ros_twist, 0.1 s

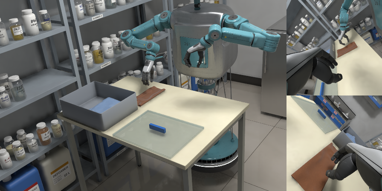R 383 -185 81, 0 0 -100, 99 11 0, 35, tips 15 22 124, 21 72 125, 4 71 126. L 399 168 262, 3 -8 -100, -32 94 -9, 30, tips 15 -24 125, 21 -69 126, 4 -69 126. Base. Camera 1858 1116 953, -66 -61 -44, -63 76 -12

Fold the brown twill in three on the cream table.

right_twist: {linear: {x: -0.069, y: 0.017, z: -0.055}, angular: {x: 0.01, y: 0.00, z: -0.32}}
right_gripper: {position: 0.035}
right_thumb: {thumb_x: 0.000, thumb_y: 0.000, thumb_z: 0.000}
right_index: {index_x: 0.000, index_y: 0.000, index_z: 0.000}
right_middle: {middle_x: 0.000, middle_y: 0.000, middle_z: 0.000}
left_twist: {linear: {x: 0.009, y: 0.024, z: 0.007}, angular: {x: 0.00, y: 0.00, z: 0.07}}
left_gripper: {position: 0.030}
left_thumb: {thumb_x: 0.000, thumb_y: 0.000, thumb_z: 0.000}
left_index: {index_x: 0.000, index_y: 0.000, index_z: 0.000}
left_middle: {middle_x: 0.000, middle_y: 0.000, middle_z: 0.000}
cmd_vel: {linear: {x: 0.000, y: 0.000}, angular: {z: 0.00}}
